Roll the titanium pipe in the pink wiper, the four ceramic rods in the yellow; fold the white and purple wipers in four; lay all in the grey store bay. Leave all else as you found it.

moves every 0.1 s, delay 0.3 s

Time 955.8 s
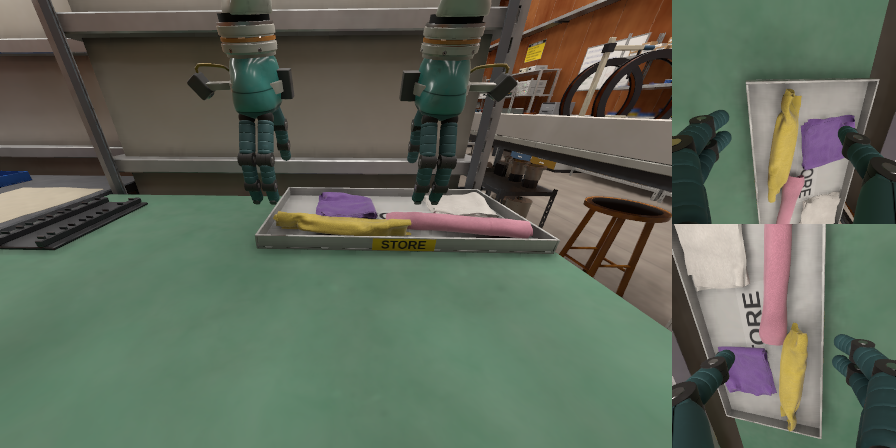C526 R534520342502596528493528404107t500437646i512561647m488562648e590448281 L477520343502596527508472596116t500568646i512434647m488435647e423438282 E500526

R505496488499498500500 L495496487500498500500t500501500
R505496487 L495497487i500499500
R505497487500499500500 L494497487500498501500
R505497488500498500500 L494497486
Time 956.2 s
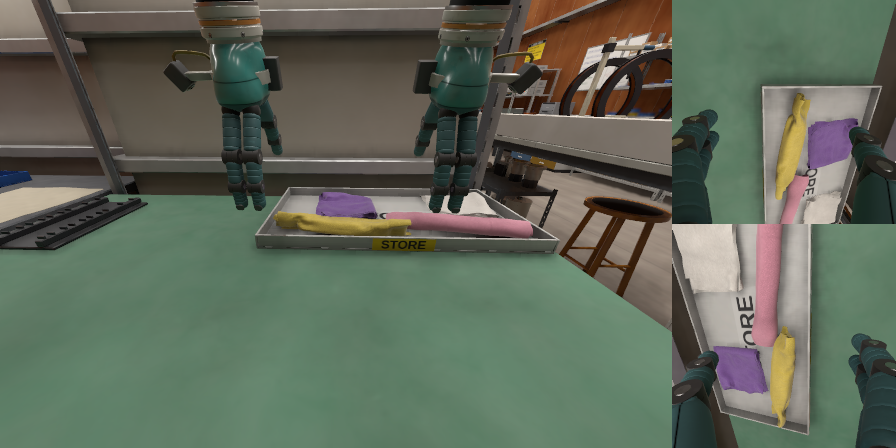C526 R536518336501596528495528404126t500425646i512574647m488574646e596446277 L474518336502596528505472596126t500576646i512427647m488426646e419434279 E500526

R504497488500498500500e508493493 L494496486499498500500
R504497487500498500500 L494497487
R504497486 L494498487500499500500
R504498487499499500500 L494498487500499500500
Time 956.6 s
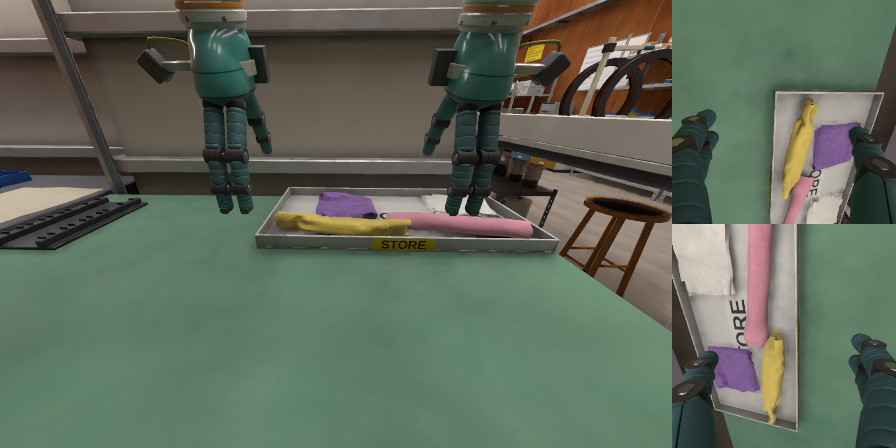C526 R538517331501596528497528404126t500425646i512574647m488574646e600445275 L472516331500596528503472596126t500575646i512426647m488425646e416431277 E500526

R504498487 L494497487
R504498487 L494498487
R504498487 L494498486499500500500
R504498487499500500500 L493498487
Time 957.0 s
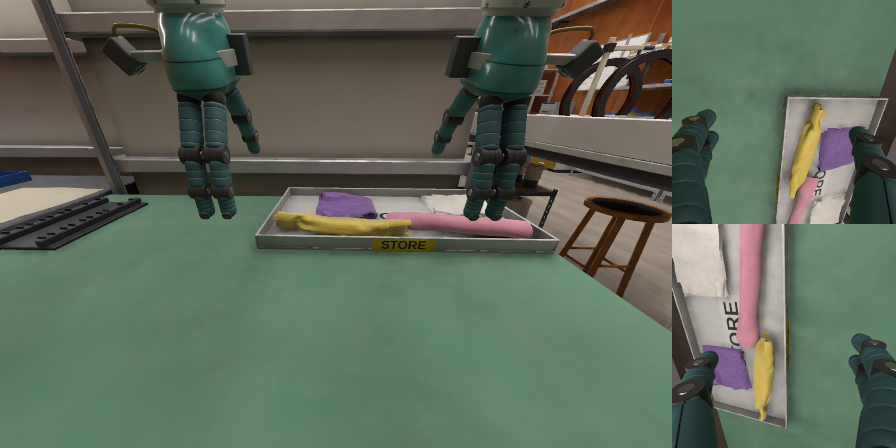C526 R540515325500596527500527404126t500425646i512574647m488574646e603443272 L470515325500596528501472596126t500575646i512426647m488425646e412429274 E500526

R503498487 L493498487499500500500
R503498487499500500500 L493498487
R503498487 L494498487499500500500e494494493
R504498487499500500500 L493498487
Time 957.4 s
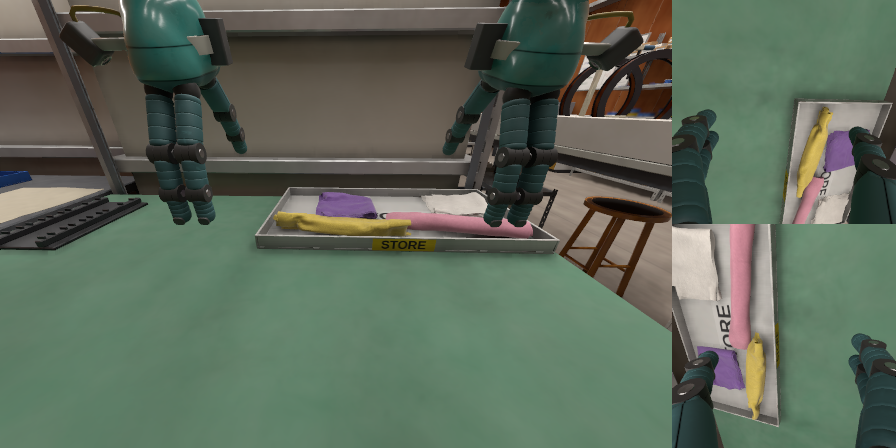C526 R542515319500596527500527404126t500425646i512574647m488574646e606442270 L467514319501596527500473596126t500575646i512426647m488425646e408428271 E500526

R504498487 L493498487499500501500
R503498486499500500500 L493498487
R503499486e504495494 L493499487499500500500
R503499487499500500500e503495494 L492499488
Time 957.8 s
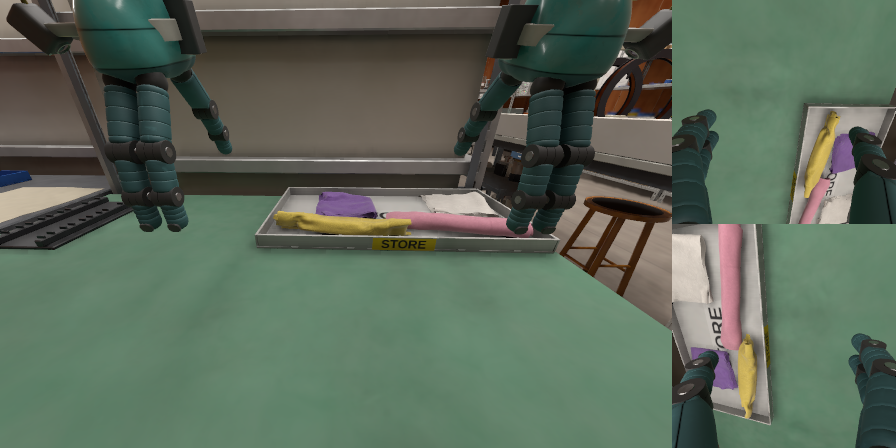C526 R543514314500597526500526403126t500425646i512574647m488574646e609441267 L464513313501597526500474597126t500575646i512426647m488425646e405425268 E500526

R502499490 L494499490499500500500
R501500493 L496500493
R501501496 L498501496
R500500499
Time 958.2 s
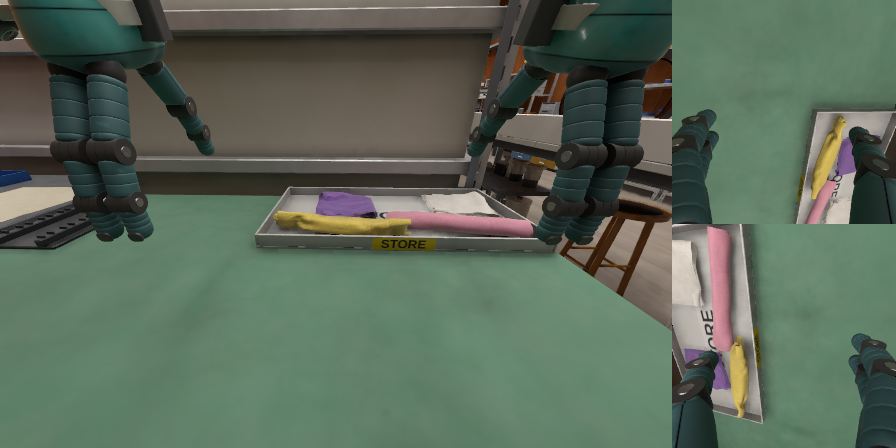C526 R545513308500597525500525403126t500425646i512574647m488574646e611439264 L461513308500597525500475597126t500575646i512426647m488425646e401424264 E500526

hold
hold
hold
hold
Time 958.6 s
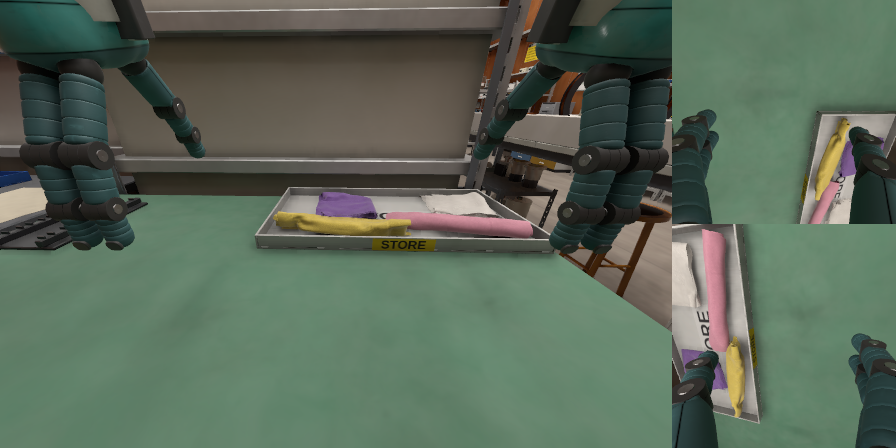C526 R545513306500597525500525403126t500425646i512574647m488574646e612439263 L460513306500597525501475597126t500575646i512426647m488425646e399424263 E500526

hold
hold
hold
hold
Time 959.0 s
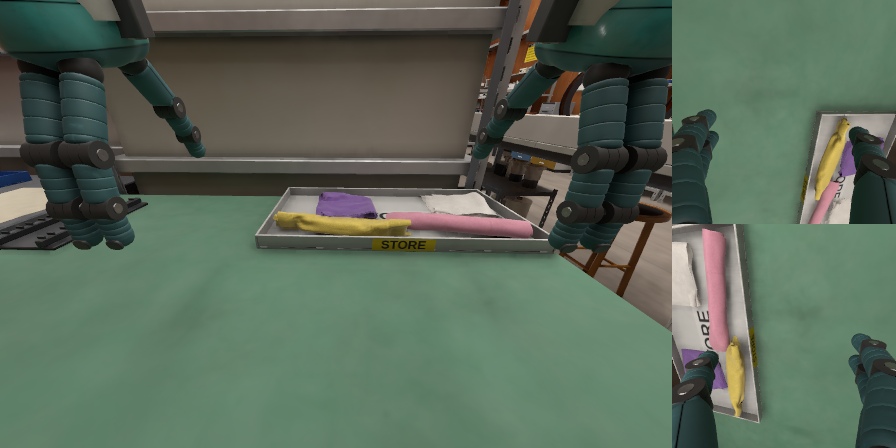C526 R545513306500597524500524403126t500425646i512574647m488574646e612439263 L460513306500597524501476597126t500575646i512426647m488425646e399424263 E500526

hold
hold
hold
hold
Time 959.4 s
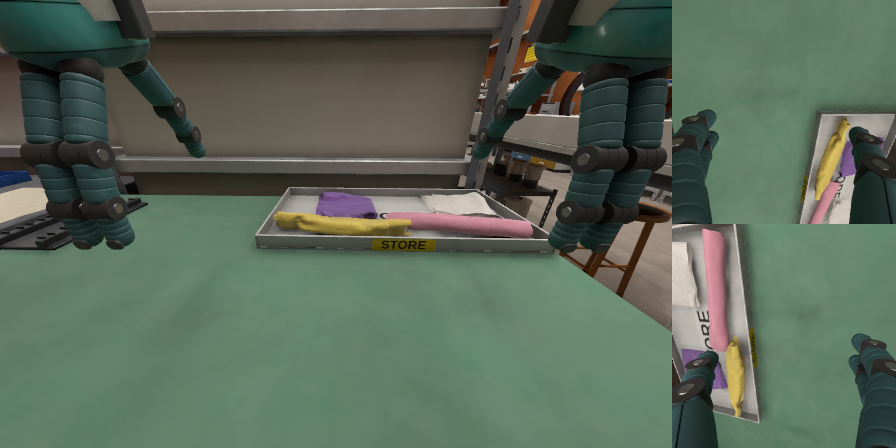C526 R545513306500597524500524403126t500425646i512574647m488574646e612439263 L460513306500597524501476597126t500575646i512426647m488425646e399424263 E500526

done
